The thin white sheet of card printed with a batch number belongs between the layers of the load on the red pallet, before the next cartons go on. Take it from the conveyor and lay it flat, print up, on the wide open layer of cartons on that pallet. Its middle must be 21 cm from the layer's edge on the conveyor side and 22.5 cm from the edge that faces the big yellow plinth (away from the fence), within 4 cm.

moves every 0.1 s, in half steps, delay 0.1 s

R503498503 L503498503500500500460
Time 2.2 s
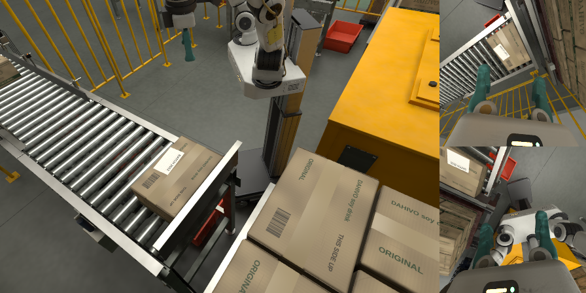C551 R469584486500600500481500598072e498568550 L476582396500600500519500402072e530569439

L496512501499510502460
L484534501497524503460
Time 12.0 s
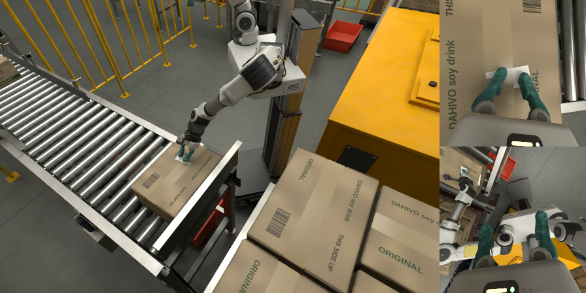C551 R469583486500600500481500598072e498568550 L451706404455580460434500575020e524606407

L547506584e503512495
L536506567e502514493
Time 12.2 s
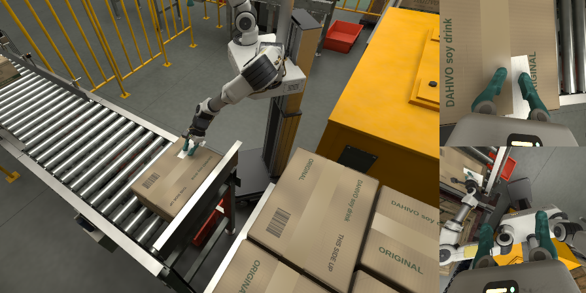C551 R469583486500600500481500598072e498568550 L455706412455580460434500575020e524606407

L522506540e499510496
hold
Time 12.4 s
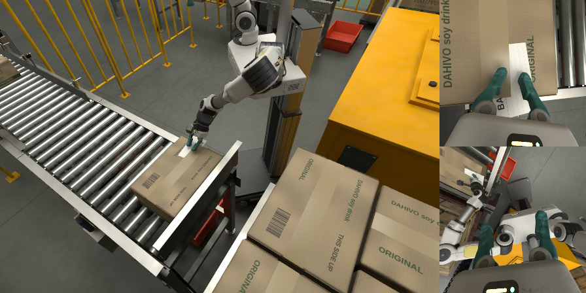C551 R469583486500600500481500598072e498568550 L458706418455580460434500575020e525607406

hold
hold
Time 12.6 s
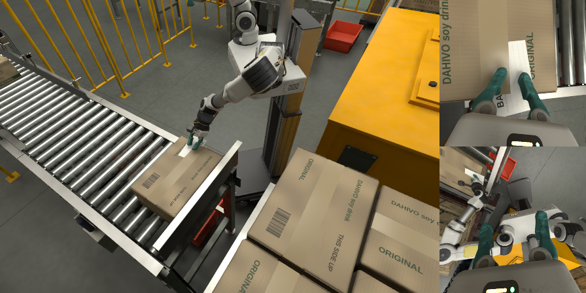C551 R469583486500600500481500598072e498567550 L459706418455580461434500575020e525607406

L507494510495504497500
L511480516487510498515
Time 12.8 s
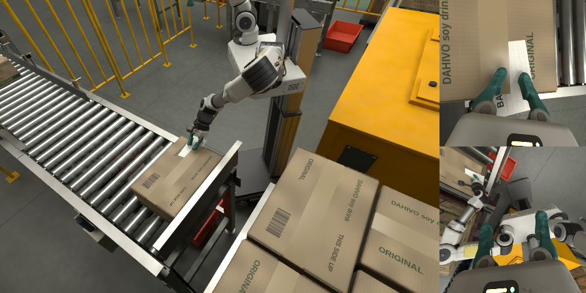C551 R469584486500600500481500598072e498568550 L459706418455580461434500575020e525607406

L514470521468520497500
L517466524453528495500
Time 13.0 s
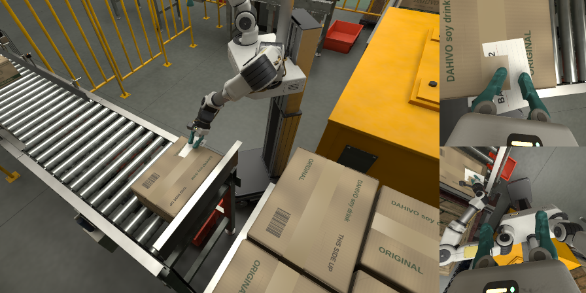C551 R469583486500600500481500598072e498568550 L460704420454578458438505578020e524606407

L519472530444532493500
L521476531439532490500
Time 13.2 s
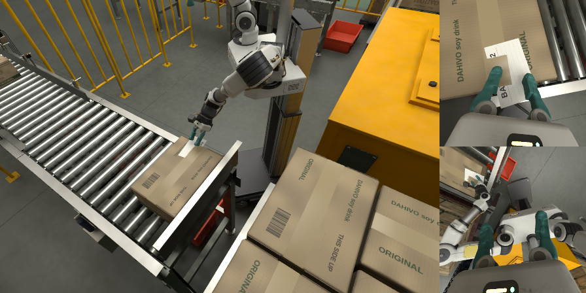C551 R469583486500600500481500598072e498568550 L462701422451571450446520582035e521604409

L523484535438528489500
L525488537436526487500
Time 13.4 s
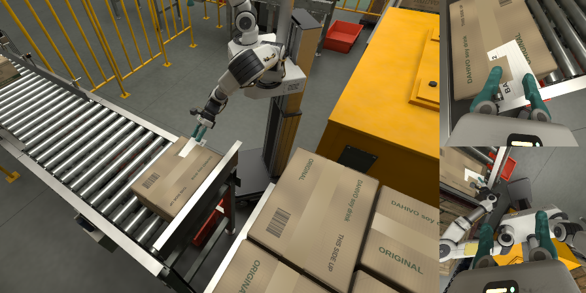C551 R469583486500600500481500598072e498568550 L464699425447562442456539581035e515604411

L525494537435522483500
L525498537434520481500
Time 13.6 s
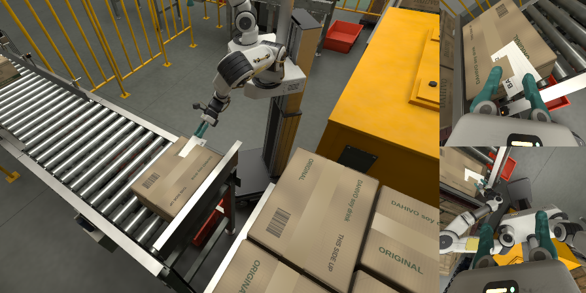C551 R469583486500600500481500598072e498568550 L466698428444551435465557575035e507607415

L525506537436514479500e406568573
L525510537436512479500e405564596
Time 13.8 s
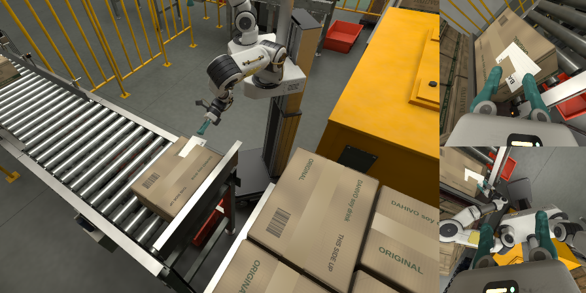C551 R469583486500600500481500598072e498568550 L468698431443540429474574562035e498613420

L524518533433508478500e399556635
L518522526435506477500e413552667
